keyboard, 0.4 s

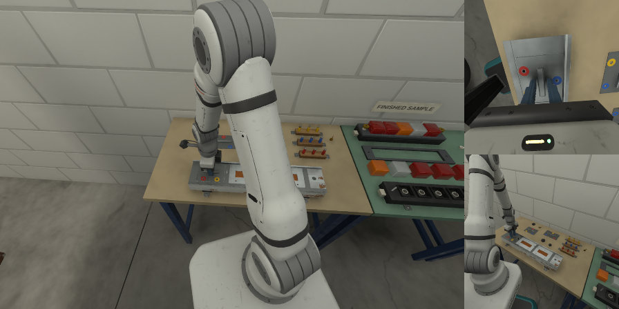R -84 670 450, 0 100 0, 7 0 100, 22. Base. Head -15 52. Camera 747, 0 78 62, 100 0 0

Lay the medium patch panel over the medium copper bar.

> d4 r26 w21
